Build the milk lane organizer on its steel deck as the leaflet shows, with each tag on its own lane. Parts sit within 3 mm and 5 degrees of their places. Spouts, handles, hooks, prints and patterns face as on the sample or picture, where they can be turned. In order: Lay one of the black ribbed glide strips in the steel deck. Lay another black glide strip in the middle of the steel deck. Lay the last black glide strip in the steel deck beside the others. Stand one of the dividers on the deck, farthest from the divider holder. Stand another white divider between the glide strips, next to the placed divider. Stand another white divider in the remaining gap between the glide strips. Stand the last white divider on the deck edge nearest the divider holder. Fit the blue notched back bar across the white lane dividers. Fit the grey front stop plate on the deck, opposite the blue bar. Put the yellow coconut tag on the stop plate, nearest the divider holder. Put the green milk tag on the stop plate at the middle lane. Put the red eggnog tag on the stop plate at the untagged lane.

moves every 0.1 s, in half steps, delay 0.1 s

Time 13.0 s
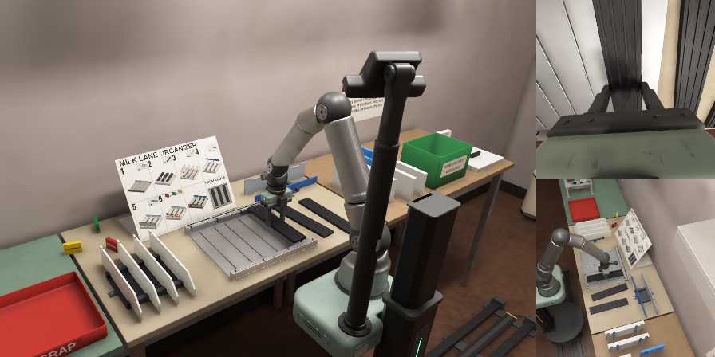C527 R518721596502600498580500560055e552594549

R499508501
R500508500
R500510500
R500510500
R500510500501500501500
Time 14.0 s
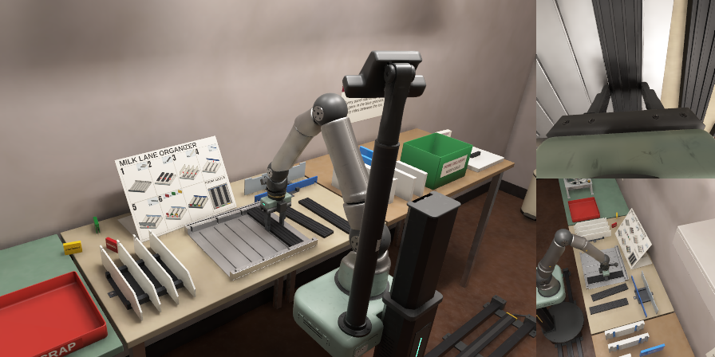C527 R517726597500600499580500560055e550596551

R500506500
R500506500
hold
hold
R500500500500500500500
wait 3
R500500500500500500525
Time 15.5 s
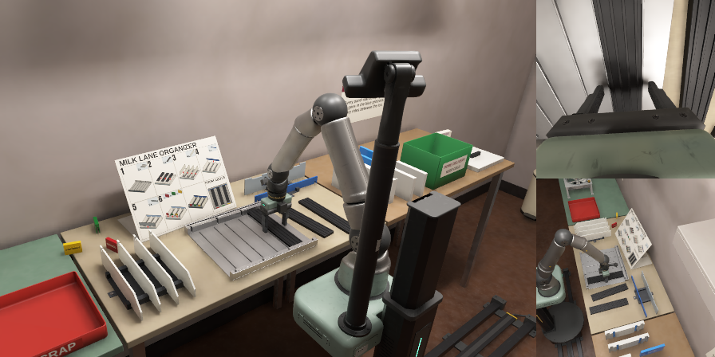C527 R518726596500600500580500560080e550596551

R507464504
R522452512
R548454528
R569468543
R581482548500498500500
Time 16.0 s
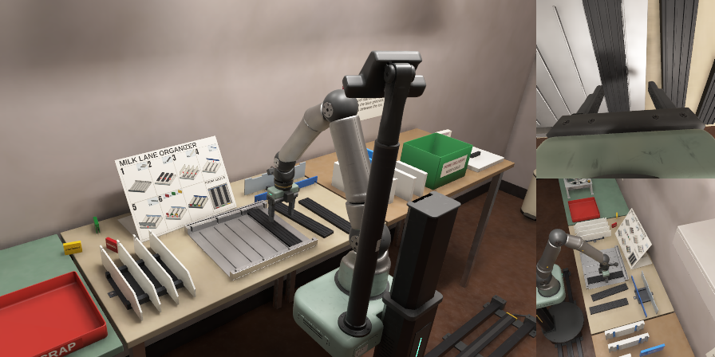C527 R525716601500600500580500560080e556592547

R585492549
R585498549500498500500
R585502549
R585502549
R584502551500498500500
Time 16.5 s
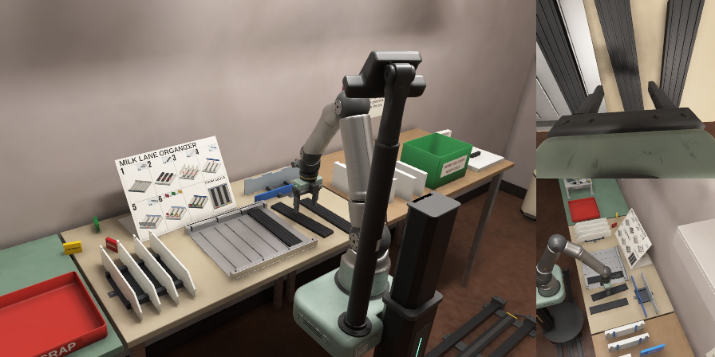C527 R546714613499600500579500561080e565592552

R581502548
R572506543
R558512535
R543514527
R525514515
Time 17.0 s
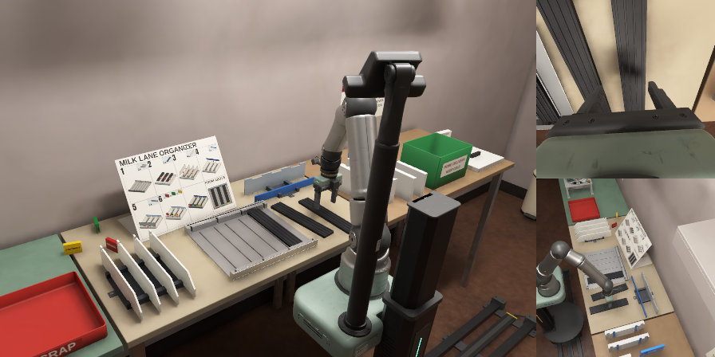C527 R568716626499600500579501562080e572595560

R510512507
R503508503
hold
hold
R499512499
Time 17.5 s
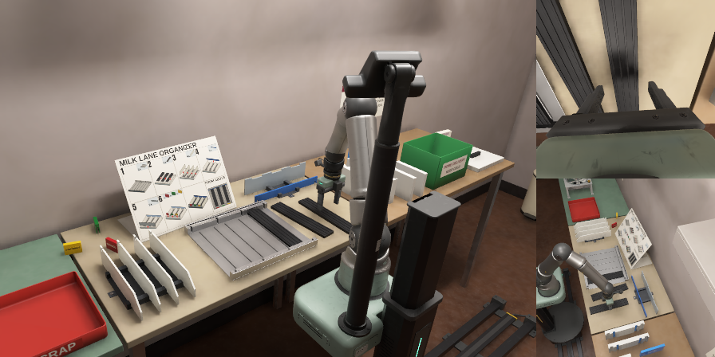C527 R570719627499600500579500562080e573596563

R500526500
R500536500500498500500
R500540500
R500532500
R500522500
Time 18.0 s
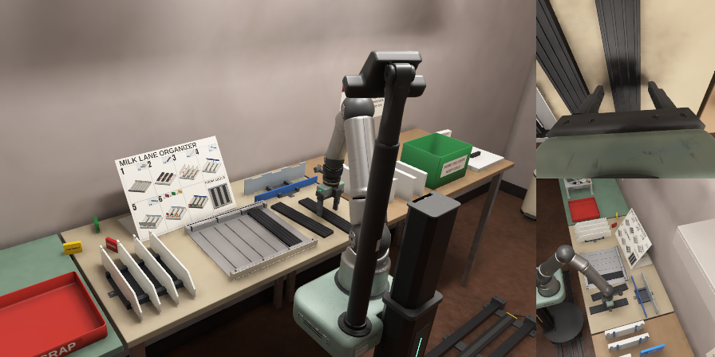C527 R570727627499600500578500562080e573599567

hold
hold
hold
R500500500500500500460
R500500500500500500460
R500500500500500500460
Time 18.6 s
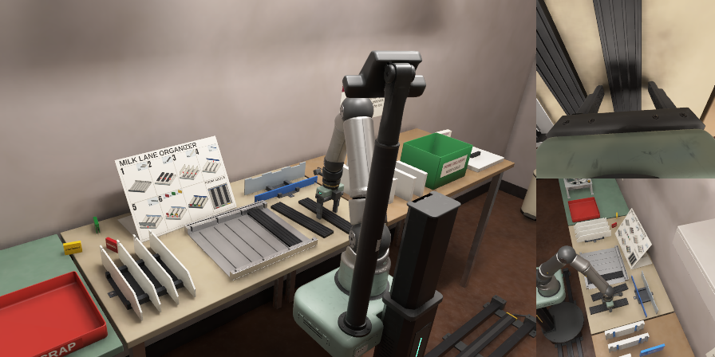C527 R570728627499600500578500562067e573601569

R500500500500500500460
R500500500500500500490
R500492500500500500490
R497480497500500500490
R487462491
R473448483
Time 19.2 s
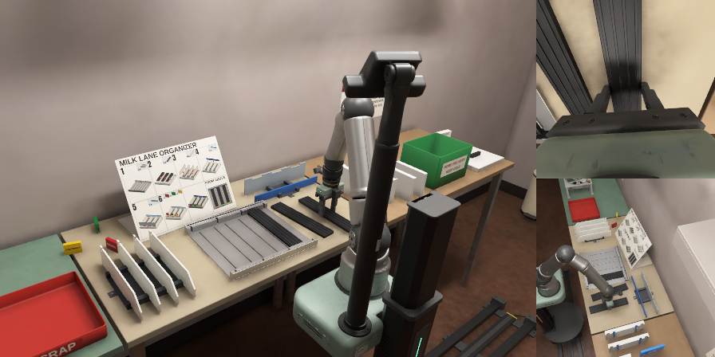C527 R570726627499600500578500562055e573600568

R449452466499502499500
R426462453
R416474446
R416482443
R413488444499502499500
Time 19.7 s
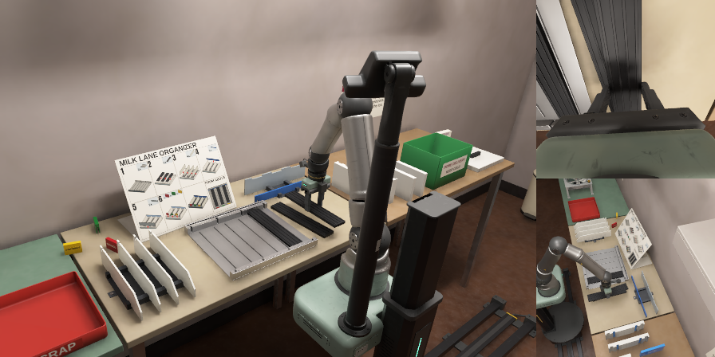C527 R552715616500600500579500562055e568593555

R410492444
R413496444
R415498442497500500500
R413500444
R412502445
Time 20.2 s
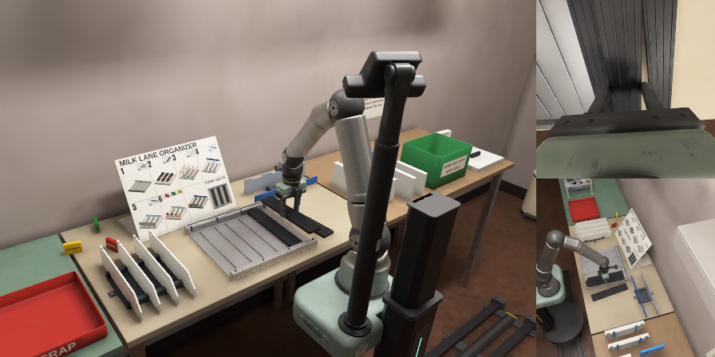C527 R531713602501600499579500561055e560590546

R412502445500502500500
R413502444
R419506446497502500500
R429508453
R442510465
